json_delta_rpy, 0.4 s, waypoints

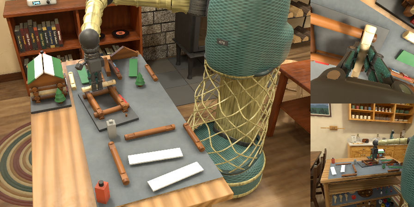R 725 -347 80, 0 0 -100, -37 -93 0, 22. Base. Camera 1498 679 851, -62 -53 -57, -65 76 -1

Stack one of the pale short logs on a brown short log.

{"arm": {"position": {"x": -0.8, "y": 0.1, "z": -13.9}, "rotation": {"roll": 0.0, "pitch": -0.1, "yaw": 0.0}, "grip": 0.11}, "base": {"forward": 0.2, "left": 0.0, "turn_left": 0.0}}
